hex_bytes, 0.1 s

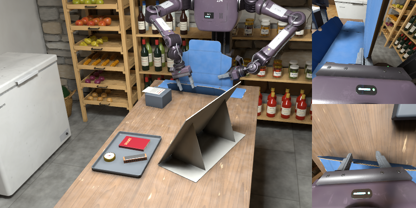R 136 796 1802, 29 95 -13, -87 31 39, 69. L 353 790 1923, -86 35 38, 41 0 91, 3. Base. Camera 1694, -3 45 89, 100 6 0

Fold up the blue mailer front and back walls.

8158B97CA8CC7F9802B31800800800800800800FFF800800800
